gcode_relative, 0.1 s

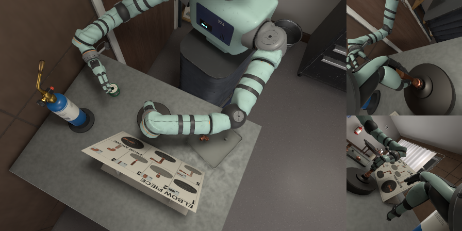R 575 -173 165, 22 53 -82, 33 75 57, 81, tips 13 -10 103, 18 89 104, 3 90 105. L 525 31 105, -4 -4 -100, 42 90 -6, 7, tips 11 -30 104, 17 -51 105, 3 -48 105. Base. Camera 689 314 979, -23 -22 -95, -68 74 -1

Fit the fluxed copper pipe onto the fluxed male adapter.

T2 G91 G1 X0.5 Y1.0 Z0.2 A0.0 B0.0 C0.0 S0.0
